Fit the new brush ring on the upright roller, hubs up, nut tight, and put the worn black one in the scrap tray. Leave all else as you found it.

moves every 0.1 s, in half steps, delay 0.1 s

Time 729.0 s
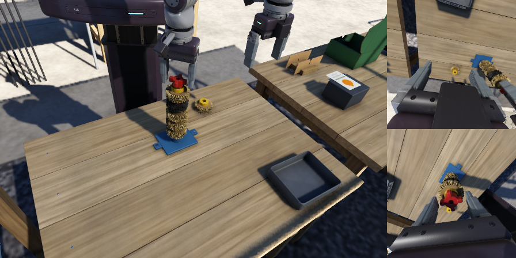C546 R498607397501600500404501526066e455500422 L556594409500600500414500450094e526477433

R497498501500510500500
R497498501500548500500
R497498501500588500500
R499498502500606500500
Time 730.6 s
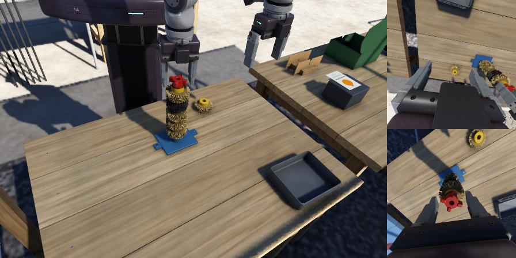C546 R498607397500600500599500513066e455500422 L556594409500600500414500450094e526477433

R498498503498610499500
R496498502500610500500
R497498501500612500500
R499498502500612500500
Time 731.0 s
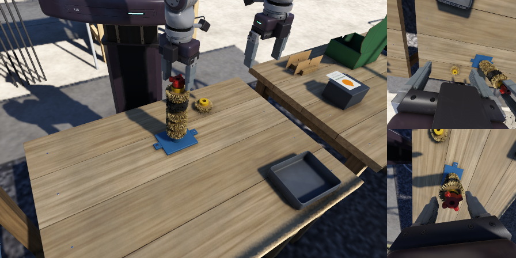C546 R498606397500600500576500435066e455500422 L556594409500600500414500450094e526477433

R499500502498610499500
R499500502498610499500
R497498501500604500500
R497496501500578500500
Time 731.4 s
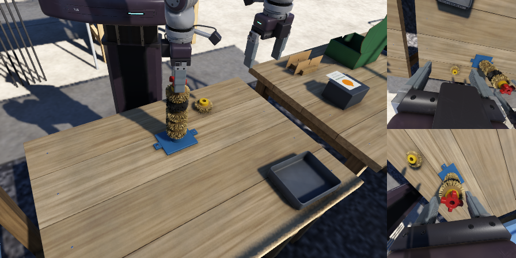C546 R498607397500600500503500400066e455500422 L556594409500600500414500450094e526477433

R499496502498546499500
R498496503498520499500
R496498502500506500500
hold
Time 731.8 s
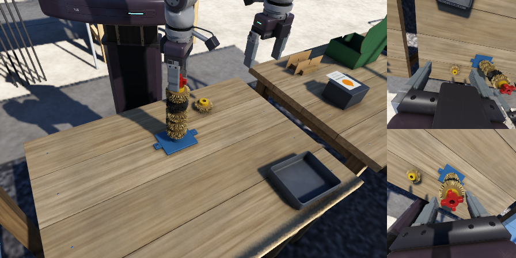C546 R498606397500600499473500404066e455500423 L556594409500600500414500450094e526477433

R499498502500500500474
hold
hold
hold
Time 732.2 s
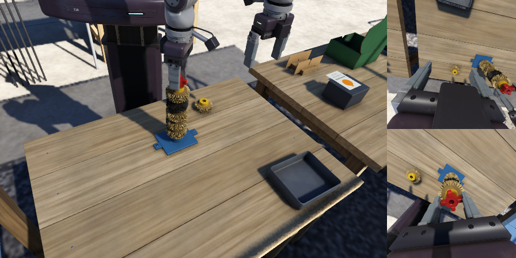C546 R498606397500600500472500404049e455500423 L556594409500600500413500450094e526477433

R498498503500492500500
R498498503500456500500
R498498503500416500500
R498498503500398500500
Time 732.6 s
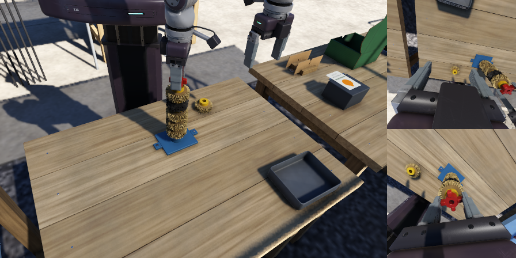C546 R498606397500600499494499400049e455500423 L556594409500600500413500450094e526477433

R498498503500396500500
R498498503500396500500
R498498503500394500500
R498498503500394500500
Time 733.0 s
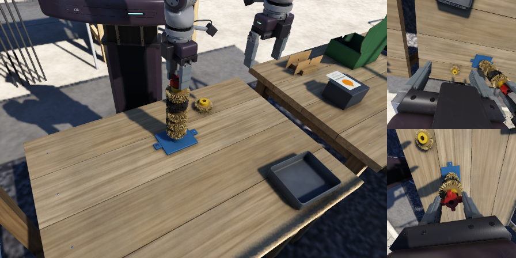C546 R498606397500600499566499425049e455500423 L556594409500600500413500450094e526477433

R498498503502394501500
R498498503502396501500
R498500503500396500500
R497500505500396500500
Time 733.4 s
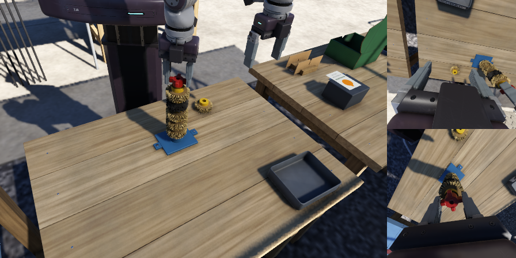C546 R498606397501600500600499494049e455500422 L556594409500600500414500450094e526477433

R497500505500396500500
R497500505500396500500
R497500505499396502500
R497500505499396502500
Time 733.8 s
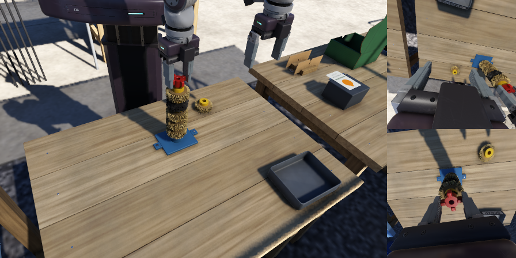C546 R498606397501600500574500567049e455500423 L556594409500600500414500450094e526477433

R497500505500396500500
R498500503500396500500
R498500503499396502500
R498500503500396500500
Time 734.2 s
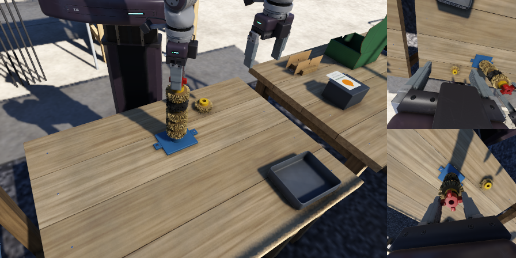C546 R498606397501600500505500600049e455500422 L556594409500600500414500450094e526477433

R496500502500396500500
R496500502500396500500
R496500502500396500500
R498500503500396500500
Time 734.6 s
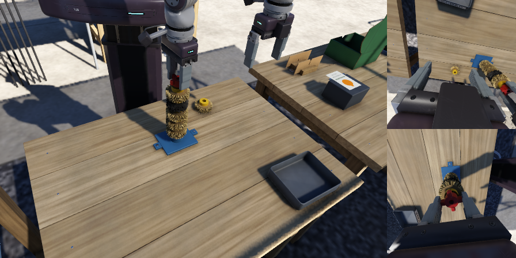C546 R498606397500600500433500574049e455500422 L556594409500600500414500450094e526477433

R498500503500404500500
R498500503498440499500
R498500503498478499500
hold
